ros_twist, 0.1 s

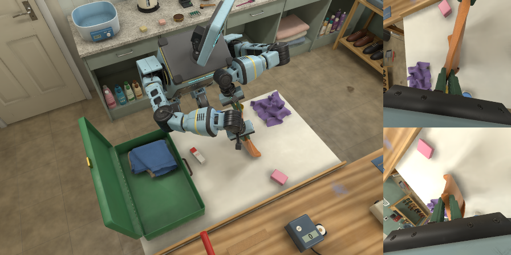R 604 12 222, -1 44 -90, -29 -86 -42, 13. L 450 67 221, 37 30 -88, -28 -87 -41, 7. Base. Camera 1116 -470 1240, -54 23 -81, 42 91 -3

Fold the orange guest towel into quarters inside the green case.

right_twist: {linear: {x: 0.027, y: -0.013, z: 0.108}, angular: {x: 0.17, y: -0.07, z: -0.37}}
right_gripper: {position: 0.006}
left_twist: {linear: {x: 0.049, y: 0.054, z: 0.113}, angular: {x: 0.16, y: -0.09, z: -0.42}}
left_gripper: {position: 0.006}
cmd_vel: {linear: {x: 0.000, y: 0.000}, angular: {z: 0.00}}
